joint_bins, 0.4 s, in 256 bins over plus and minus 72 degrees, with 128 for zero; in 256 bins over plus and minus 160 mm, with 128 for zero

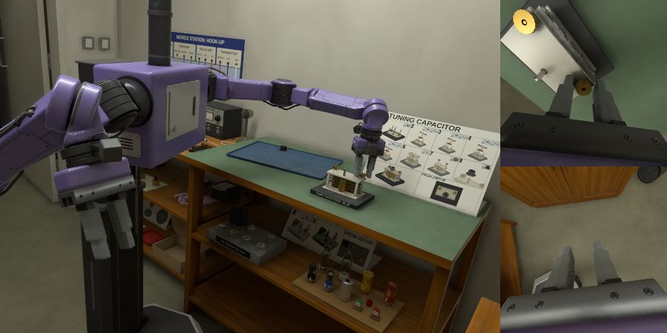R joints -49 47 -100 130 31 123 -30, 303 -551 200, 39 -14 -91, -33 -95 1, 31. L joints 88 38 89 57 56 107 94, 641 325 100, 0 0 -100, 94 33 0, 31. Torso joints 754. Base. Camera 622 -971 511, -27 91 -32, 95 31 9

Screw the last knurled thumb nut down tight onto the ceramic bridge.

128 128 128 128 128 128 128 83 124 128 136 127 122 131 207 83 128 128 128 128
